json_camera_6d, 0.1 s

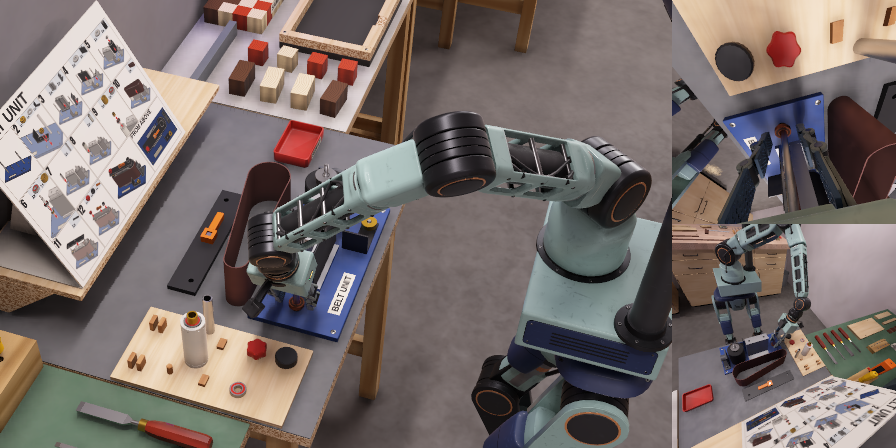R -71 125 1799, 10 36 93, -95 -23 19, 44. Base. Camera 1400, 3 -71 -71
{"arm": {"position": [-0.071, 0.125, 1.799], "rotation": [-0.284, 0.904, -0.319, -0.954, -0.233, 0.188], "gripper": 0.044}, "base": [0.000, 0.000, 0.000]}

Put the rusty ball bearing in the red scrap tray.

{"arm": {"position": [-0.070, 0.127, 1.805], "rotation": [-0.284, 0.904, -0.318, -0.954, -0.233, 0.189], "gripper": 0.044}, "base": [0.000, 0.000, 0.000]}
